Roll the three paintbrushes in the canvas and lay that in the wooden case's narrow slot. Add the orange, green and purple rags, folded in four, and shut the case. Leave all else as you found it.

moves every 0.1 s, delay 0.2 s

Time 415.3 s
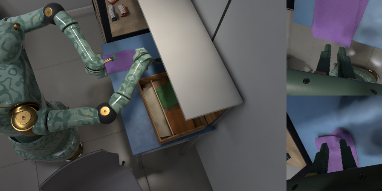C566 R497769423496585553520552417022e461730333 L447769413504588547527544414014e402700442

R486484499498488487504 L485478522493502492500
R486483499498488486500 L485480525492502491500
R486484500498488487504 L486483528491502491500
R485489499497487487500 L488484530490502490500
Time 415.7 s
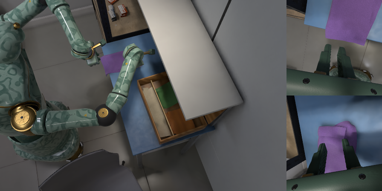C566 R491763423505586550545543422030e461725329 L441760422516591537528532409014e394693461

R484496499496487487504 L488483531490503490500
R483499499495487487500 L487483531490503490500
R483499499495487487504 L488483530490503490500
R483500499495487487500 L488483530489502490500
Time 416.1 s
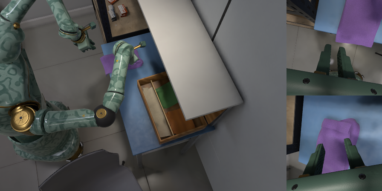C566 R485759423513587548565529430038e461721327 L436753435531592523528514405014e380693482

R484500499495487487505 L489483530490502491500
R484499499495488487500 L491486526495503493500
R483499499495488487504 L493489522499503494500
R484499499495487487500 L494491519501504495500
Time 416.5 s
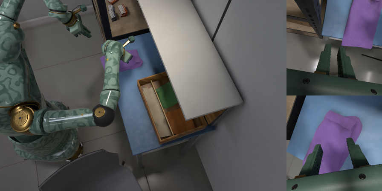C566 R478759423521587544581510442047e461717327 L431746448545589508525496403014e361699499

R484499499495487487504 L495491520501504496500
R483499500495487487500 L495491520501503496500
R483499500495487487505 L495491519502503496500
R483498499495488487500 L494491519502503496500
